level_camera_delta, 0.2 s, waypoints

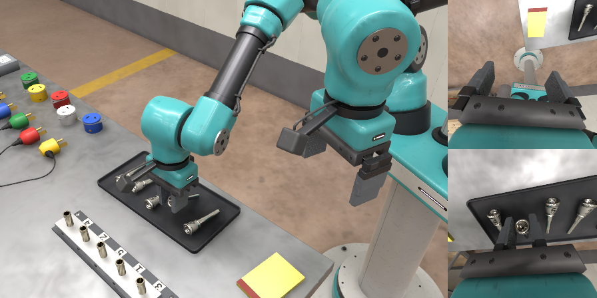R -102 627 605, -4 100 -5, -77 0 64, 26. L 153 375 420, 0 100 0, -46 0 89, 94. Camera 681, 0 63 78, 100 0 0

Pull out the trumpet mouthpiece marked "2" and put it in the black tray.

R496518495500500500489 L500500500
